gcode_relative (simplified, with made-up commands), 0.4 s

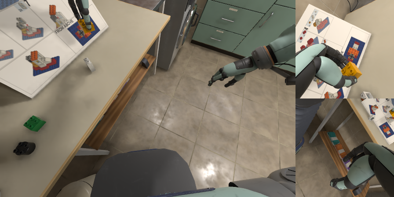R 399 -301 893, -1 0 -100, 18 98 0, 32, tips 12 9 104, 13 69 105, 5 37 62. L 555 128 1038, 1 9 -100, -87 -49 -5, 26, tips 13 -18 104, 17 -57 105, 3 -57 106. Base. Camera 200 -10 1232, 44 -7 -90, -10 -99 3

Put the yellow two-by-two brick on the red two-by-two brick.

T1 G91 G1 X0.0 Y0.0 Z0.0 A0.0 B0.0 C0.0 S31.3
T2 G91 G1 X-41.8 Y54.8 Z64.4 A0.0 B-3.8 C1.4 S11.9
T2 M100 (thumb) 0.0 -1.0 -0.2
